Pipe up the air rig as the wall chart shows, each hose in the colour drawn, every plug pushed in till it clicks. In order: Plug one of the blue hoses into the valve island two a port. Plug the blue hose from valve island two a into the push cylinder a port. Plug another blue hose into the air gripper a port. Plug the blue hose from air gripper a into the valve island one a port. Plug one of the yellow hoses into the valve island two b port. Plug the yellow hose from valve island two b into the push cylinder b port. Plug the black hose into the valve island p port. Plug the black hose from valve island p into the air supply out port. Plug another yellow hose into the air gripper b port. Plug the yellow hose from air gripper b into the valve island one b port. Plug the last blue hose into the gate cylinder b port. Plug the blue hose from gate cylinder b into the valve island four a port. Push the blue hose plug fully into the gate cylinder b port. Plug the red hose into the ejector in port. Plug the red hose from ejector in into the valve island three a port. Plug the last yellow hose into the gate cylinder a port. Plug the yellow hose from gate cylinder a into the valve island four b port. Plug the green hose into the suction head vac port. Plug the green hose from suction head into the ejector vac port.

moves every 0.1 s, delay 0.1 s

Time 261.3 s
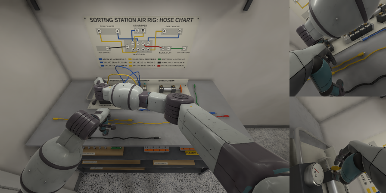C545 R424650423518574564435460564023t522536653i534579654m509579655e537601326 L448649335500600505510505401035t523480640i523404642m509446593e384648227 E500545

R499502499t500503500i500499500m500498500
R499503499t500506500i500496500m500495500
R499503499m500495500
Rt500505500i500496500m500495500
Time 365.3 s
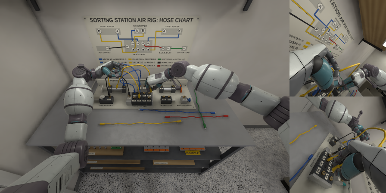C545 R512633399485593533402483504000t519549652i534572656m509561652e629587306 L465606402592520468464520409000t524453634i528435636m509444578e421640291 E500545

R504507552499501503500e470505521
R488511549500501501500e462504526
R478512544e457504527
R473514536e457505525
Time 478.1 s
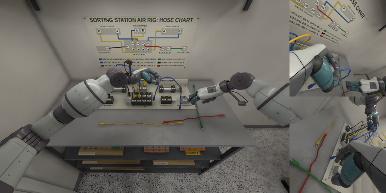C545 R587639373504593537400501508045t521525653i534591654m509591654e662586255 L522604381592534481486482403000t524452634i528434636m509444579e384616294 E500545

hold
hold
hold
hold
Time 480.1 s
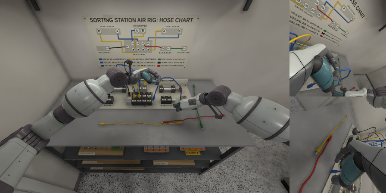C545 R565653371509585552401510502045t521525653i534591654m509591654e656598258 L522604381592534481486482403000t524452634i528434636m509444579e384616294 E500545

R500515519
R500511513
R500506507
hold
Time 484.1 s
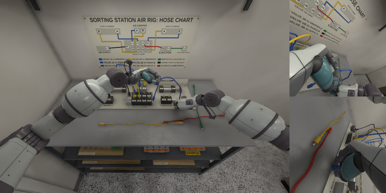C545 R564660380503583556400502502001t521548652i534574654m508564652e652604260 L522604381592534481486482403000t524452634i528434636m509444579e384616294 E500545

Rt503510497i498491497
Rt503512496i498490497m500497499
hold
Rt503513496i498489497m500497499
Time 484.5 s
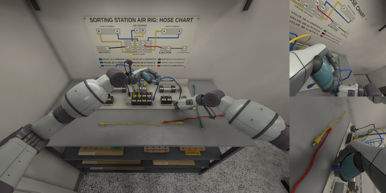C545 R564660380503583556400502502000t521548652i534574655m508563652e652604260 L522604381592534481486482403000t524452634i528434636m509444579e384616294 E500545

Ri498488496
Rt503514495m500497498
Rt503515495i498487496m499496498
R500490501
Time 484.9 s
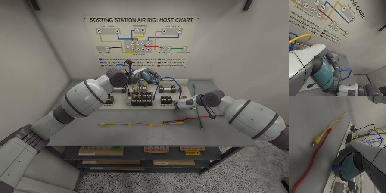C545 R564660380503583556400502502000t521549652i534574655m509562652e652604260 L522604381592534481486482403000t524452634i528434636m509444579e384616294 E500545

R501476503t504515495
R501461505t504517494i497486495m500496498
R501455506t505518494i497485495m500495498
R500456512497501503500t505519493i497485494 L501500505502502498500
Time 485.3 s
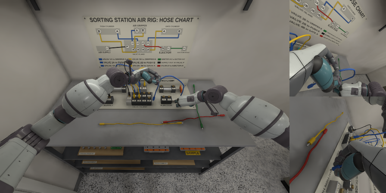C545 R564652381503583556400502502000t520549652i534574655m508561652e653601261 L522604381592534481486482403000t524452634i528434636m509444579e384616294 E500545

R499463519494502506500 L502499513506504496500
R498474527491503508500e488498526 L503499522509506494500
R498484531489504510500 L503498527511508492500
R498492534488505512500 L503497529512508491500
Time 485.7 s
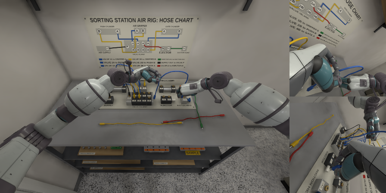C545 R564636388498587550400496504000t520549652i534574655m508561652e651598269 L523604385593531478481490402000t524452634i528434636m509444579e386617296 E500545

R498499536487505513500 L503499528512508491500
R498501541490504510500 L504498525512507491500
R498503547494503506500 L503496522511506492500
R499509549497501503500 L502499518508505494500
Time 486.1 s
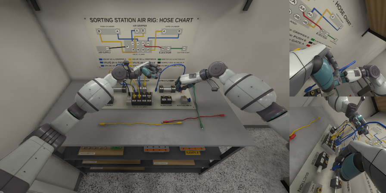C545 R562635402486593535403480512000t520549652i534574655m508561652e641602282 L524603396593524472469509405000t524452634i528434636m509444579e399623299 E500545

R499513549 L501500514506504496500
R500513545e470497534 L501499508504503497500
R500511539
R501508530
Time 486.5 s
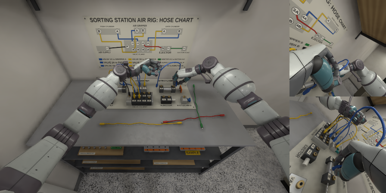C545 R561639421482593531404477513000t520549652i534574655m508561652e627603297 L525602402592520468464520409000t524452634i528434636m509444579e409626301 E500545

R500506522t506519493i497484494
R501504514
hold
hold
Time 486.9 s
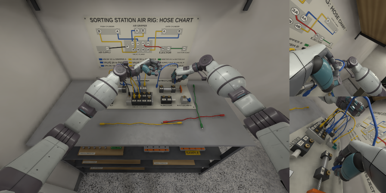C545 R561642432483593532403478513000t521549652i533574655m508561652e619602306 L525602402592520468464521409000t524452634i528434636m509444579e409626301 E500545

hold
L500500500
hold
hold
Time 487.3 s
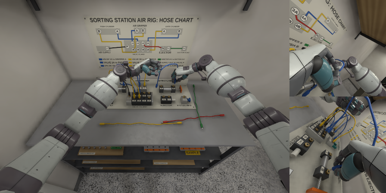C545 R561642432484593533403478514000t521549652i533574655m508561652e619602306 L525602402592520468464521409000t524452634i528434636m509444579e409626301 E500545

hold
hold
R500500500
hold
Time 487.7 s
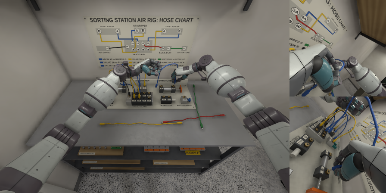C545 R562642432484593533403478514000t521549652i533574655m508561652e619602305 L525602402592520468464521409000t524452634i528434636m509444579e409626301 E500545

hold
hold
hold
hold
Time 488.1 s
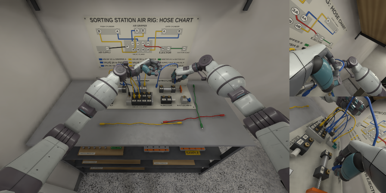C545 R561642432484593533403478514000t521549652i533574655m508561652e619602306 L525602402592520468464521409000t524452634i528434636m509444579e409626301 E500545

hold
R501502499502500501500
R502504497505500502500
R503506496507500503500
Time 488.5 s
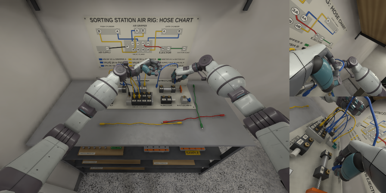C545 R562642432483593534403478513000t521549652i533574655m508561652e619602305 L525602402592520468464521409000t524452634i528434636m509444579e409626301 E500545

R504505496508500504500
R503505497507500503500
R501505499
R498503502502500501500
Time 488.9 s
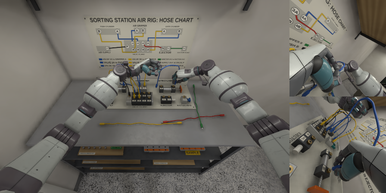C545 R563644431480588543404473511000t521549652i533574655m508561652e622607299 L525602402592520468464521409000t524452634i528434636m509444579e409626301 E500545

R498502503
R498503502t507518494i498483494
R498502502t503520492i498486495
R498501502
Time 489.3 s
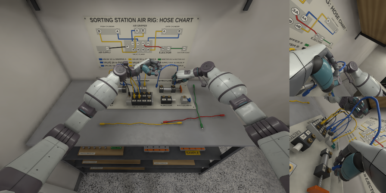C545 R562646431479587544405472511000t521549652i534574655m508561652e621608299 L525602402592520468464521409000t524452634i528434636m509444579e409626301 E500545

R498501502
R498502502
R498503503
R498502503
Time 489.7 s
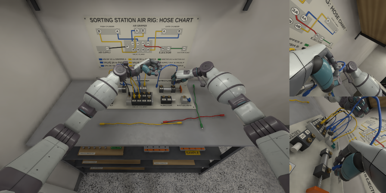C545 R561646432479587544405472511000t520550652i534574655m508561652e620608300 L525602402592520468464521409000t524452634i528434636m509444579e409626301 E500545

R498501503
R498502502
R498502502
R500500500
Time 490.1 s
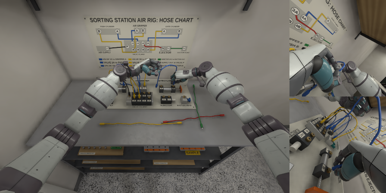C545 R560647433479587544405472510000t520550652i534574655m508561652e619608301 L525602402592520468464521409000t524452634i528434636m509444579e409626301 E500545

hold
hold
hold
hold
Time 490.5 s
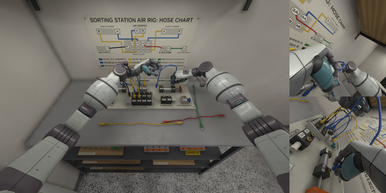C545 R560647433479587544405472511000t520550652i534574655m508561652e619608301 L525602402592520468464521409000t524452634i528434636m509444579e409626301 E500545

hold
hold
R499501501
R499502501
